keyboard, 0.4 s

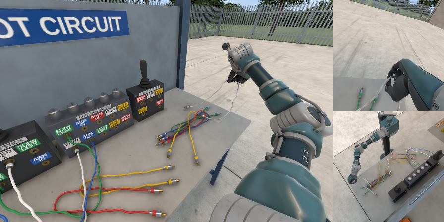R 358 301 678, -15 92 35, 92 1 39, 0, tips 17 42 107, 19 51 108, 7 45 63, -10 43 56, -22 42 51. Base. Head -42 36. Camera 537, 0 59 81, 100 0 0

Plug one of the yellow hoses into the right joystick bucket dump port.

> d8 f10 w2
